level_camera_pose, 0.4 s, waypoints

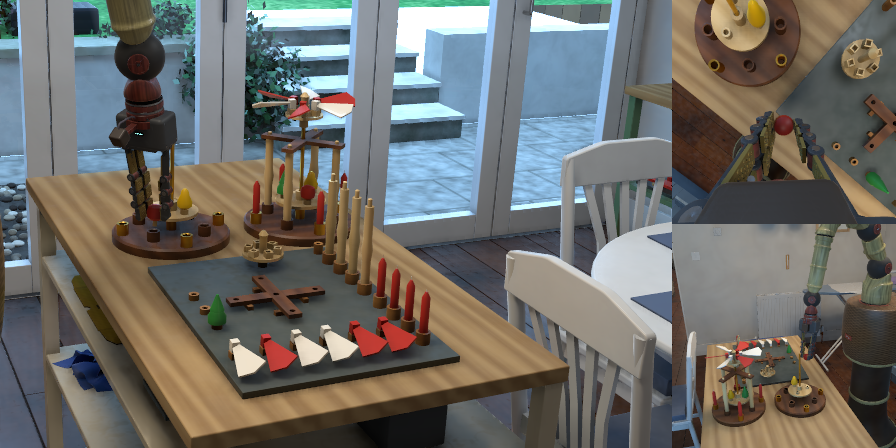R -288 628 1809, 6 99 15, 93 0 -37, 29. Base. Camera 1561, 2 33 94, 100 -5 0
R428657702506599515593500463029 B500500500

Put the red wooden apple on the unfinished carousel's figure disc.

R424655722514598511569498428025
